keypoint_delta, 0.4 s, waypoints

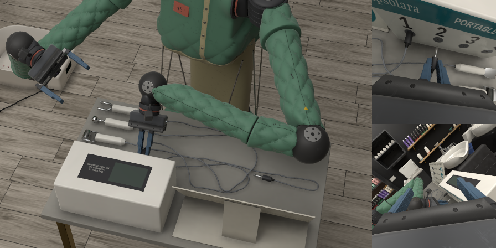R -332 1265 1242, 79 12 -61, -59 42 -69, 110. L -141 1531 1203, -15 80 -59, -97 0 25, 14. Camera 1595, 0 76 65, 100 1 0

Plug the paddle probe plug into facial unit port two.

R500500500500501499500500499 L496500483514499497487499504
